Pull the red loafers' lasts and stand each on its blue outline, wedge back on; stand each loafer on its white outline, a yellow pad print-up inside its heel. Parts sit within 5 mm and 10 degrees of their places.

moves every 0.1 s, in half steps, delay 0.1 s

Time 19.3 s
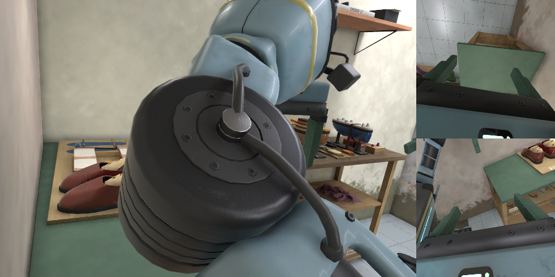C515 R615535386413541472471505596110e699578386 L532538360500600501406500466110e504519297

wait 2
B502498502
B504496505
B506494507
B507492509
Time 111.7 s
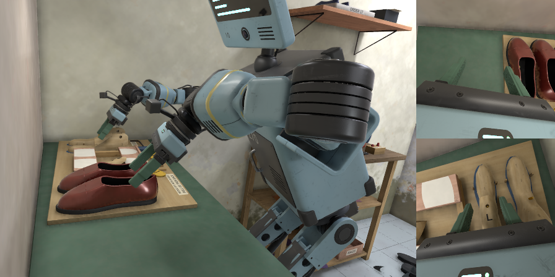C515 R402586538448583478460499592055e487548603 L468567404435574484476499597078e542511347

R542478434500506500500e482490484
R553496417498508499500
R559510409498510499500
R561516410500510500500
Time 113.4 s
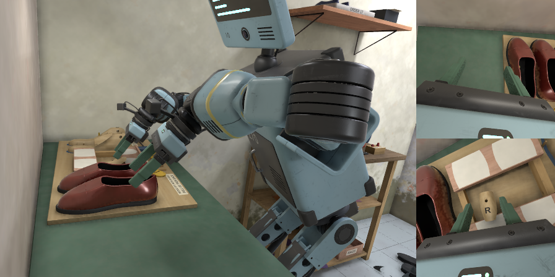C515 R433589493446583486475500597055e472555576 L468567404435574484476499597078e542511347

R490528497498500509500
R488532499500498507500
R488532499499498504500
R490530500499500502500
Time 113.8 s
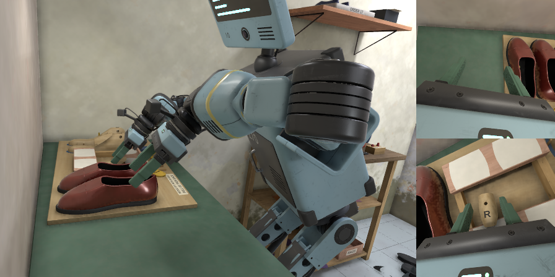C515 R431595492441579484475500597055e474559577 L468567404435574484476499597078e542511347

R494526498
R497518498
R497512498
R497506500
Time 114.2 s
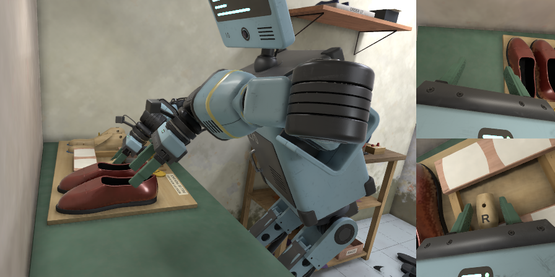C515 R429600492441579484475501597055e475561577 L468567404435574484476499597078e542511347

hold
hold
R500498500500500500496
hold
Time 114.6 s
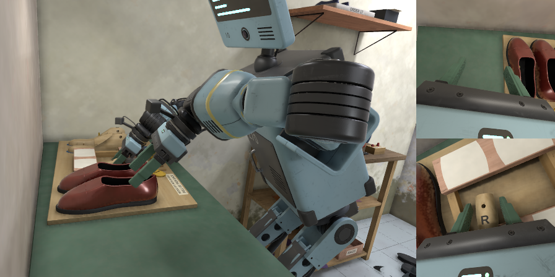C515 R429601492441579484475501597055e475562577 L468567404435574484476499597078e542511347

R500500500500500500496
hold
R500500500500500500496
hold
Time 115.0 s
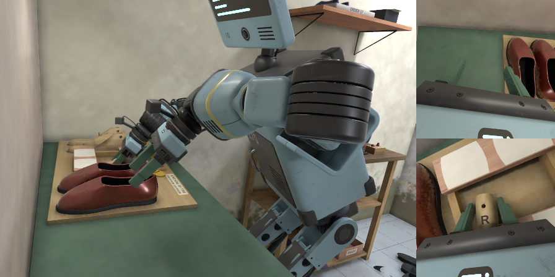C515 R429601492441579484475501597047e475562577 L468567404435574484476499597078e542511347

R500500500500500500496
hold
R500500500500500500496
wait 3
R500492500
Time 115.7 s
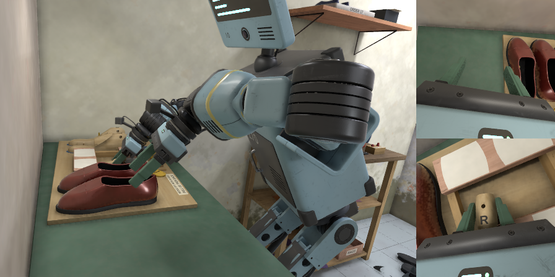C515 R429601492441579484475501597039e475562577 L468567404435574484476499597078e542511347

R499484502
R492470514
R484462531500498500500
R472456557501494498500
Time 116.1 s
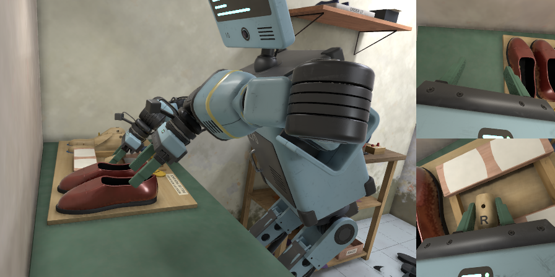C515 R427596494441579484475501597039e475560578 L468567404435574484476499597078e542511347

R462456577500492497500e520456566
R454458591500492497500e528454572
R451458598502492497500e535460569
R449458604502492497500e537464561
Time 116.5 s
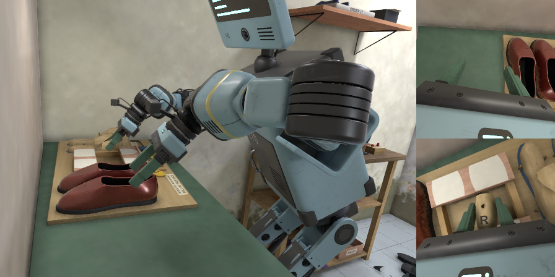C515 R419587511443580481469501595039e479552591 L468567404435574484476499597078e542512347

R446458607500492497500e538464556
R447468606500492497500
R451480601501492498500
R457500590501492498500
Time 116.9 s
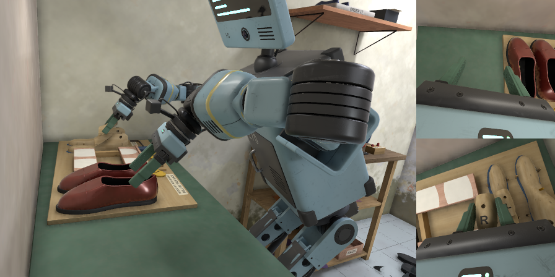C515 R408580533446581478464501593039e487545602 L468567404435574484476499597078e542511347

R462514577501492498500
R473520555
R483518532501498498500
R494510515
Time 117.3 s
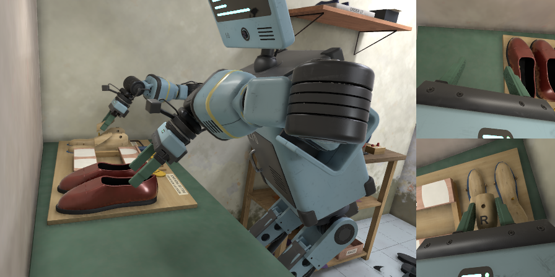C515 R400582547448582476459501591039e491544607 L468567404435574484476499597078e542511347

hold
R500500500
hold
R499500502
R495502506500498500500
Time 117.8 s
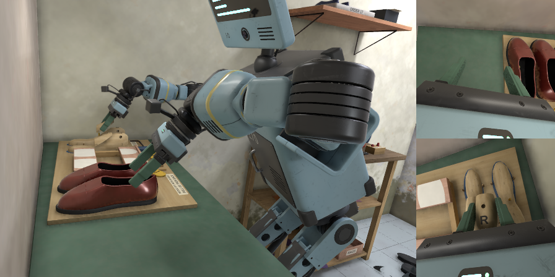C515 R400583548449582476459501591039e491544607 L468567404435574484476499597078e542511347

R492506514
R483510525500498500500
R477512537499496502500
R475514539497496500500
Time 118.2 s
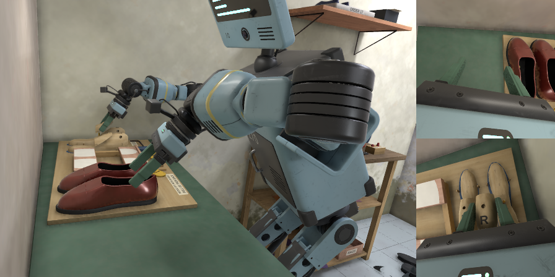C515 R396585554449582475457501590039e491545607 L468567404435574484476499597078e542511347

R477516537498496499500
R482518527
R488518519500498500500
R494518508
